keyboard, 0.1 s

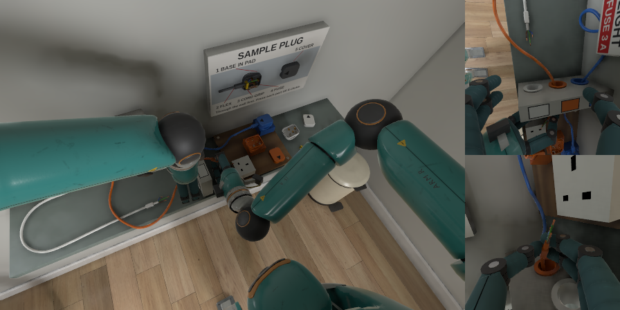R -14 578 299, -34 41 84, 8 91 -41, 0, tips 0 -7 145, 12 6 145, -12 11 147. L -93 500 222, -14 97 20, -31 -24 92, 106, tips 0 63 146, 12 -61 147, -12 -61 147. Base. Camera 633, 4 88 48, 100 -5 0

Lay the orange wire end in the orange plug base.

R> d5 r5 w1 i1 q1 L> x15 thumb 0 -2 1 index 0 3 1 middle 0 3 1
